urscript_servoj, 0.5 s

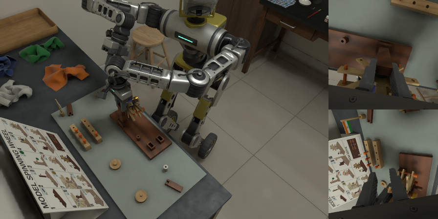R joints 112 54 -87 131 -102 88 173, 424 -172 227, 59 1 -80, -80 10 -59, 24. L joints 94 -2 -80 61 87 -99 50, 499 -52 145, 3 0 -100, -23 -97 0, 25. Torso joints 305. Base. Camera 944 473 938, -52 -36 -77, -59 81 2
servoj([1.9627, 0.9386, -1.5257, 2.2847, -1.7779, 1.5402, 3.0110]) # right
rq_move(200) # right
servoj([1.6373, -0.0366, -1.3978, 1.0578, 1.5182, -1.7350, 0.8645]) # left
rq_move(197) # left
set_torso([0.305])
set_base([0.000, 0.000, 0.0000])

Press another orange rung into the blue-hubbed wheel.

servoj([1.4852, 0.8589, -1.1260, 1.8436, -1.7177, 1.5005, 2.8387]) # right
servoj([1.6285, -0.0396, -1.4008, 1.0520, 1.5230, -1.7376, 0.8574]) # left
rq_move(255) # left
set_torso([0.308])
set_base([0.000, 0.000, -0.0005])
